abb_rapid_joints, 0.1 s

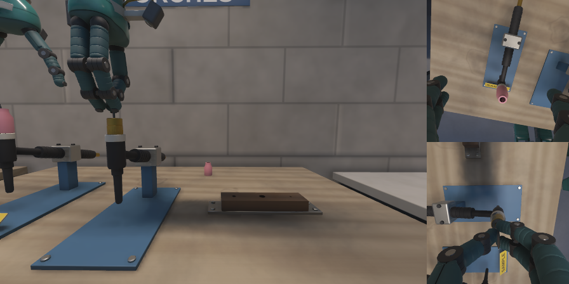R joints 146 28 -92 77 -57 86 83, 458 97 199, 0 -1 -100, -99 12 0, 0, tips 0 -7 145, 12 6 146, -12 4 146. L joints 127 70 -76 68 -77 109 -61, 582 314 257, 0 0 -100, 0 -100 0, 126, tips 0 75 145, 12 -74 147, -12 -74 147. Torso joints 392. Base. Camera 187 -14 162, 98 -15 -9, -15 -99 0
T_ROB_R: MoveAbsJ [145.6,27.8,-92.4,76.8,-57.1,85.5,82.8], vmax, fine, tool0;
T_ROB_R: g_MoveTo 0.0;
T_ROB_R: Set_thumb [0.0,-6.6,145.5];
T_ROB_R: Set_index [11.5,5.8,146.4];
T_ROB_R: Set_middle [-11.5,4.3,146.0];
T_ROB_L: MoveAbsJ [127.3,70.3,-75.9,68.1,-76.6,108.6,-61.3], vmax, fine, tool0;
T_ROB_L: g_MoveTo 126.1;
T_ROB_L: Set_thumb [0.0,75.1,145.4];
T_ROB_L: Set_index [11.5,-74.1,146.5];
T_ROB_L: Set_middle [-11.5,-74.1,146.5];
Set_torso [391.9];
Set_base [0.0,0.0,0.0];

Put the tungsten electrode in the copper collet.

T_ROB_R: MoveAbsJ [145.3,27.6,-92.5,77.0,-57.4,85.0,83.0], vmax, fine, tool0;
T_ROB_R: Set_thumb [0.0,-7.6,145.5];
T_ROB_R: Set_index [11.5,6.8,146.4];
T_ROB_R: Set_middle [-11.5,5.3,146.1];
